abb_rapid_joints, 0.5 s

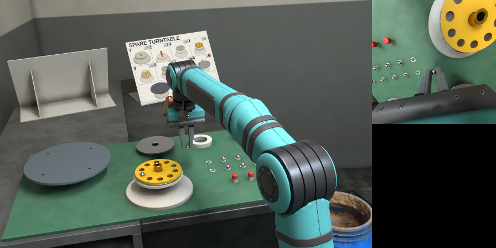R joints -1 13 77 0 90 12, 792 9 108, 0 -1 -100, 19 98 -1, 14. Camera -316 416 701, 86 -31 -41, -37 -93 -5
MoveAbsJ [-0.8,13.2,76.7,-0.3,90.0,11.7], vmax, fine, tool0;
g_MoveTo 13.5;

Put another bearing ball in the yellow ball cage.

MoveAbsJ [-11.6,11.1,79.0,0.0,89.9,22.4], vmax, fine, tool0;
g_MoveTo 0.0;
